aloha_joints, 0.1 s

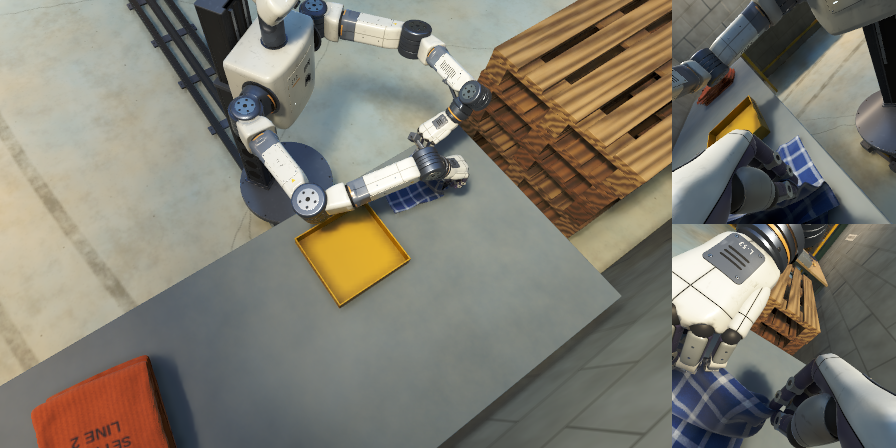R joints 87 33 -72 77 90 -63 -8, 674 -94 924, 7 9 -99, 64 76 11, 0, tips 15 40 124, 23 51 126, 4 44 124, -12 47 122, -28 49 109. L joints 90 12 -76 56 123 -96 -80, 565 -1 908, -4 -6 -100, 63 77 -7, 0, tips 15 -43 125, 23 -53 126, 5 -50 127, -13 -47 122, -28 -49 109. Torso joints 531. Base. Camera 613 -823 2006, -15 37 -91, 91 42 2
[1.569, 0.217, -1.330, 0.972, 2.155, -1.681, -1.405, 0.00, 0.015, -0.043, 0.125, 0.023, -0.053, 0.126, 0.005, -0.050, 0.127, -0.013, -0.047, 0.122, -0.028, -0.049, 0.109, 1.521, 0.580, -1.255, 1.346, 1.566, -1.092, -0.141, 0.00, 0.015, 0.040, 0.124, 0.023, 0.051, 0.126, 0.004, 0.044, 0.124, -0.012, 0.047, 0.122, -0.028, 0.049, 0.109, 0.531, 0.000, 0.000, 0.000]

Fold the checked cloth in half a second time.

[1.569, 0.216, -1.330, 0.978, 2.154, -1.677, -1.399, 0.00, 0.017, -0.066, 0.117, 0.020, -0.041, 0.121, 0.005, -0.043, 0.123, -0.013, -0.048, 0.122, -0.028, -0.050, 0.109, 1.520, 0.587, -1.254, 1.354, 1.567, -1.092, -0.140, 0.00, 0.017, 0.057, 0.117, 0.020, 0.040, 0.121, 0.004, 0.043, 0.123, -0.012, 0.048, 0.122, -0.028, 0.049, 0.109, 0.531, 0.000, 0.000, 0.000]
